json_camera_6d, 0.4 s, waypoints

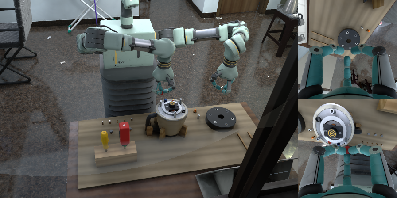R 61 -32 1243, -4 76 65, -98 -15 12, 7, tips 0 -12 132, 11 6 133, -9 5 133. L 353 -42 1251, -3 76 65, -91 -29 30, 19, tips 0 18 133, 15 -8 133, -15 -9 132. Base. Camera 1046, 3 -76 -65
{"right": {"position": [0.061, -0.032, 1.243], "rotation": [-0.191, 0.630, -0.753, -0.981, -0.150, 0.123], "gripper": 0.007, "thumb": [0.000, -0.012, 0.132], "index": [0.011, 0.006, 0.133], "middle": [-0.009, 0.005, 0.133]}, "left": {"position": [0.353, -0.042, 1.251], "rotation": [-0.414, 0.583, -0.699, -0.910, -0.291, 0.297], "gripper": 0.019, "thumb": [0.000, 0.018, 0.133], "index": [0.015, -0.008, 0.133], "middle": [-0.015, -0.009, 0.132]}, "base": [0.000, 0.000, 0.000]}

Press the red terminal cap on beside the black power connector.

{"right": {"position": [0.124, -0.023, 1.315], "rotation": [-0.084, 0.645, -0.759, -0.996, -0.076, 0.046], "gripper": 0.000, "thumb": [0.000, -0.003, 0.126], "index": [-0.003, -0.002, 0.122], "middle": [0.006, -0.002, 0.121]}, "left": {"position": [0.353, -0.042, 1.251], "rotation": [-0.414, 0.583, -0.699, -0.910, -0.291, 0.296], "gripper": 0.019, "thumb": [0.000, 0.018, 0.133], "index": [0.015, -0.008, 0.133], "middle": [-0.015, -0.009, 0.132]}, "base": [0.000, 0.000, 0.000]}
